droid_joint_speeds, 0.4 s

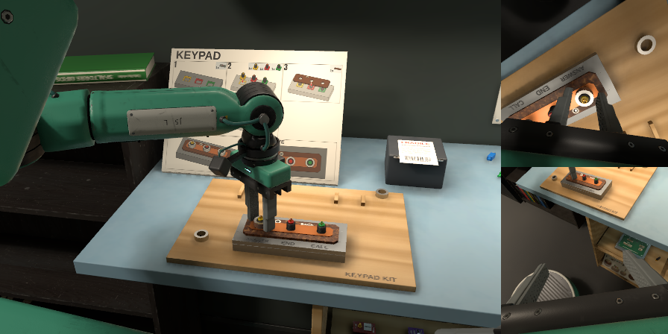R joints 0 61 40 143 -77 89 3, 374 -320 184, 49 54 -68, 72 -69 -4, 110. L joints 96 12 -96 75 -83 87 -153, 657 -2 58, 0 0 -100, 58 82 0, 35. Torso joints 530. Camera 0 -205 523, 84 28 -46, 30 -95 -3

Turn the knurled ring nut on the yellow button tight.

[0.00, 0.00, 0.00, 0.00, 0.00, 0.00, 0.00, 0.00, 0.06, -0.01, -0.10, 0.00, 0.08, -0.05, 2.06, 0.68, -0.001]
